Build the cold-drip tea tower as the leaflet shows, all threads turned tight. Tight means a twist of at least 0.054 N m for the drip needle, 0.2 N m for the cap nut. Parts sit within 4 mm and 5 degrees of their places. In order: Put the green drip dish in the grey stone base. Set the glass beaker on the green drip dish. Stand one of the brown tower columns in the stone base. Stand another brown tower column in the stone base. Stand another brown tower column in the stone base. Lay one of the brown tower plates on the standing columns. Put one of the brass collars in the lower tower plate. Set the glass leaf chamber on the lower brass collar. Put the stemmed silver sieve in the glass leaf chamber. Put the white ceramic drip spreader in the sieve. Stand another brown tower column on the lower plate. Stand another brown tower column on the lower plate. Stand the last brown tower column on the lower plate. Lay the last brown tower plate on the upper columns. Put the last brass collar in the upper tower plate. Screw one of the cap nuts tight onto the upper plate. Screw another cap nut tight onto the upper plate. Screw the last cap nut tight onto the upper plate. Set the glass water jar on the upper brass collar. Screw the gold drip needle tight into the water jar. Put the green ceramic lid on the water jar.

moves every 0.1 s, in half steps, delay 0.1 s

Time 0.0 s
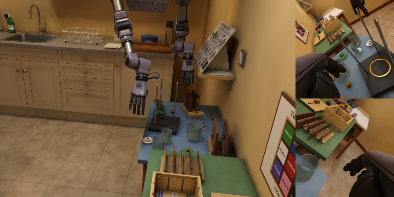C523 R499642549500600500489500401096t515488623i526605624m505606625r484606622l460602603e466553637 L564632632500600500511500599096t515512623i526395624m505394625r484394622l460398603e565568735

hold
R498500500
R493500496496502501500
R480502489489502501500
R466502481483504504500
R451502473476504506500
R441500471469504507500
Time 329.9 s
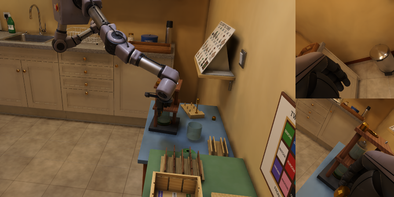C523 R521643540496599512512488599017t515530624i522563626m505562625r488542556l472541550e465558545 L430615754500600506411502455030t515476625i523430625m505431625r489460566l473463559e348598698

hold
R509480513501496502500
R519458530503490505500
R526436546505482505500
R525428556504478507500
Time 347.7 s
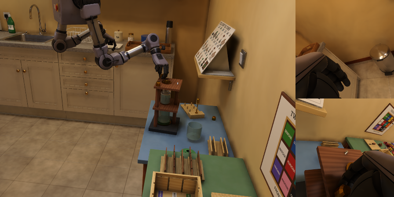C523 R527620616501600501547501412019t515529624i522564625m505562624r488543556l472540551e441599613 L430615754500600506411502455030t515476625i523430625m505431625r489460566l473463559e348598697

R500500502498518501500t501499500i500501500m500501500
Rt501500500i500501500m500501500
Rt500498500i500502500m500502500
R500500500t500497500i500503500m500502500
Ri500502500
R500500500500494502500t500501500i500500499r500498504l500499503
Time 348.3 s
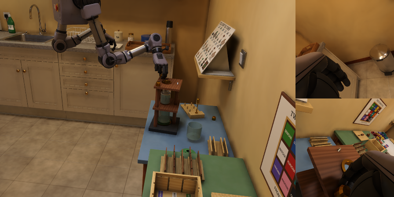C523 R527619616500600500535500406026t515525625i522567625m505565625r488543556l472539552e445597616 L430615754500600506411502455030t515476625i523430625m505431625r489460566l473463559e348598698

R500500500500472500500i500499500m500501500r500499505l500499505
R500500500502448500500r500499505l500498505
R497502497500422500500r500499506l500499504
R499500498500404500500r500499505l500500503
R499500498500398500500m500501501r500499504
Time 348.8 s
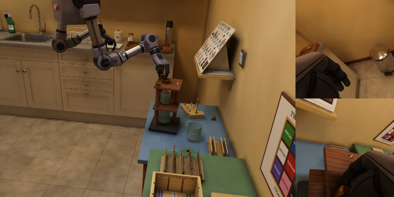C523 R527620616500600500573500431025t515526625i522567625m505566625r489540563l473537558e438599610 L430615754500600506411502455030t515476625i523430625m505431625r489460566l473463559e348598698

R500500500502398499500
R500500500502398499500i500501500
R500498500502398500500
R500498500502396500500
R500498500502396500500
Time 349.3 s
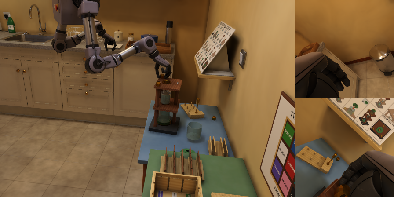C523 R527620616500600499598501518026t515526625i522567625m505567626r489540566l473538559e434596579 L430615754500600505411502455030t515476625i523430625m505431625r489460566l473463559e348598698

R498500500502396500500
R500500500504398501500
R500500500503398503500
R502500499501398502500
R502500499502398500500
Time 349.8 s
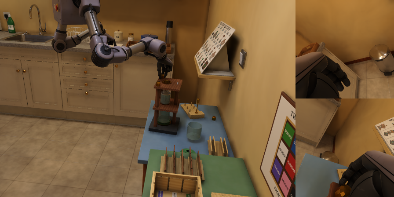C523 R527620616500600498542501591026t515527625i522567625m505567625r489540566l473538559e449575551 L430615754500600506411502455030t515476625i523430625m505431625r489460566l473463559e348598698

R500498500504402501500t500503500i500498500m500497500
R498498500501420502500t500504499i500498499m500498499
R500498500501450502500t500509498i500496499m500496498r500500499l500500499
R500500500500498502500t500510497i500496499m500496498r500501498
R500500500500542502500t500511497i500496499m500496499r500500497l500500498
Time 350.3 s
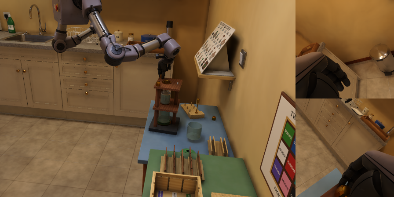C523 R527619616501600501476500597021t516529624i522565625m505564624r489540565l473538559e462576561 L430615754500600506411502455030t515476625i523430625m505431625r489460566l473463559e348598697

R500500500500578502500t500511497i500496499m500496499r500500497l500500498
R500500500500596502500t501512497i500496499m500495499r500500498
R500500502500602500500t502512497i500495499l500500499
R500500502500604498500t503513497i500494499m500494498r500501499l500501499
R501500502500602498500t503515496i499493499m500493498
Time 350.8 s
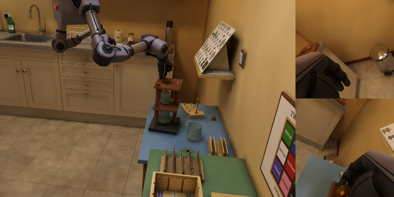C523 R527620616499600499550501586018t514530624i522565625m505563625r489540562l473538556e451574550 L430615754500600505411502455030t515476625i523430625m505431625r489460566l473463559e348598698

R502500500500604498500t503516495i499493498m500493497
R502500500500606498500t503518494i499492498m500492497r500500499l500500499
R502500500498606500500t503519494r500500498
R502500500498606500500t503520493i499491497m500492497l500500498
R502500500498604500500t503521493i499490497r500501498
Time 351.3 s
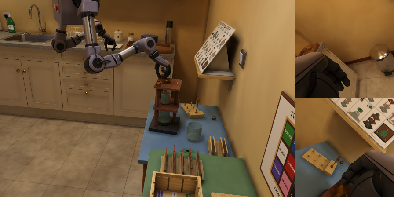C523 R527620616500600501600500509018t515530624i522564625m505562624r488541560l473539555e434594573 L429615754500600506411502455030t515476625i523430625m505431625r489460566l473463559e348598697

R502500500498604501500t503523492m500492497r500501498l500501498
R502500500498606501500t503524492i499490497m500491497r500501498
R500500500496606501500t503523492r500501498l500501498
R500498500496600501500t502516495i499494498m500495498r500500499l500500499
R500498498498580501500t500504499i500498499m500499499r500500501l500500501
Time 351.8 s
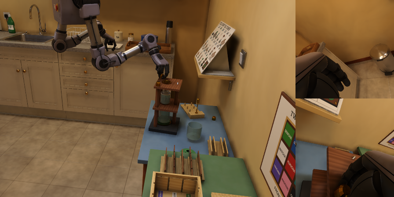C523 R527620616500600501566500425017t515530624i522564625m505562625r488543557l472540552e437600608 L430615754500600506411502455030t515476625i523430625m505431625r489460566l473463559e348598697

R500498498498554501500t500499500i500501500m500501500
R500498498498504501500
R500500500500458502500t501500500i500501500m500501500
R498502500500424500500i500502500m500501500
R500502500500406500500t500500499m500502499
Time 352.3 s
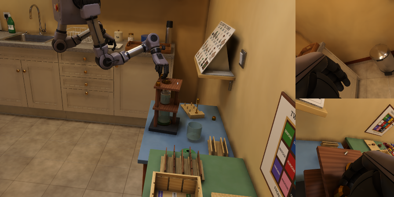C523 R527619616500600500559500419022t516527625i522565625m505563625r488542558l472540553e441599613 L430615754500600506411502455030t515476625i523430625m505431625r489460566l473463559e348598698

R500500498500396500500
R500498498500394500500m500501500
R500498500502394500500i500499500
R500500500502394500500
R500500500502396499500
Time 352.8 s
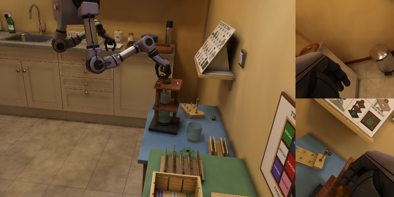C523 R527620616499600499600501499024t516527624i522566625m505565625r488543558l472540553e433598587 L430615754500600505411502455030t515476625i523430625m505431625r489460566l473463559e348598698

R498500500502396500500
R498498501504396501500
R500498500504396501500
R500500498501396502500
R502498499501398502500
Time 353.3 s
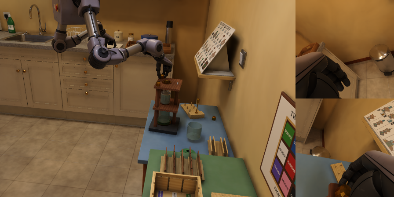C523 R527620616500600499558501581023t516527624i522566625m505565625r488543558l472540553e445578552 L430615754500600505411502455030t515476625i523430625m505431625r489460566l473463559e348598698

R500498500503398503500
R500498500504404501500t499501501i500501501m500499501r500498508l501498506
R500498502502416500500t499503501m500497501
R500498502501446502500t500504500i500501500r500498506
R500500502501496502500t501510497i499493498m500495498
